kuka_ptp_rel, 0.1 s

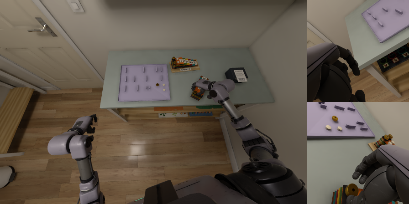R joints -5 45 107 50 -61 -10, 459 -433 88, 0 -1 -100, 94 35 -1, 30, tips 14 24 124, 23 70 125, 5 70 125, -11 40 66, -27 37 59. L joints -7 17 133 17 -87 4, 409 298 146, 0 0 -100, -99 15 0, 15, tips 15 -25 109, 23 -67 109, 5 -43 74, -11 -40 66, -27 -38 59. Torso joints 557. Base. Head -17 69. Camera 213 -17 784, 34 -11 -93, -29 -96 0

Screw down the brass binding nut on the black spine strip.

R: PTP_REL {A1 4.40, A2 -0.69, A3 -4.47, A4 6.41, A5 -6.93, A6 -14.16}
R: GRIP(30.3)
L: PTP_REL {A1 -0.05, A2 0.03, A3 0.03, A4 0.01, A5 0.02, A6 0.03}
L: GRIP(15.2)
